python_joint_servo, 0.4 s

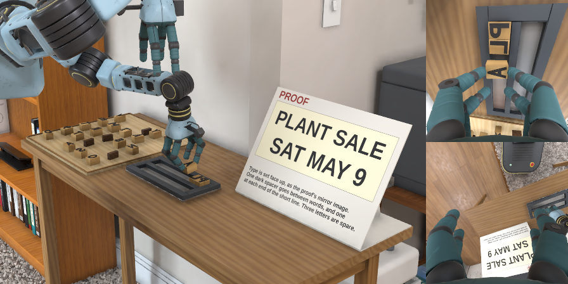R joints 134 75 -105 125 -64 106 143, 343 -281 425, 0 0 -100, 0 100 0, 112, tips 19 -66 131, 19 66 131, -19 66 131, -19 -66 131. L joints 43 12 -63 79 33 -94 76, 484 59 66, 11 13 -99, -92 -36 -15, 30, tips 18 23 131, 19 -24 131, -19 -19 130, -19 20 130. Torso joints 737. Base. Camera 47 -1586 736, 28 90 -34, 95 -30 0
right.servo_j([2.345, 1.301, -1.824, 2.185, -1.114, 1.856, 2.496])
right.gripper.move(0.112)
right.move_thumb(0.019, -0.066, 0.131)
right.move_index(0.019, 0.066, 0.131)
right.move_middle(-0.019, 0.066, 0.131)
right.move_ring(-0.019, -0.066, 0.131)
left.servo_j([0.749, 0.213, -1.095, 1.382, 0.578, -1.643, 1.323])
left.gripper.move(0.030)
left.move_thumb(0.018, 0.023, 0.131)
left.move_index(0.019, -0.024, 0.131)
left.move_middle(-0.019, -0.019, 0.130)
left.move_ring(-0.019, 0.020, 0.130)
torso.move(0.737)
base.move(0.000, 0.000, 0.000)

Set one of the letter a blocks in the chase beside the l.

right.servo_j([2.345, 1.302, -1.824, 2.184, -1.114, 1.855, 2.494])
left.servo_j([0.747, 0.208, -1.098, 1.376, 0.570, -1.629, 1.324])
left.gripper.move(0.015)
left.move_thumb(0.018, 0.019, 0.130)
left.move_index(0.019, -0.018, 0.130)
left.move_middle(-0.019, -0.018, 0.130)
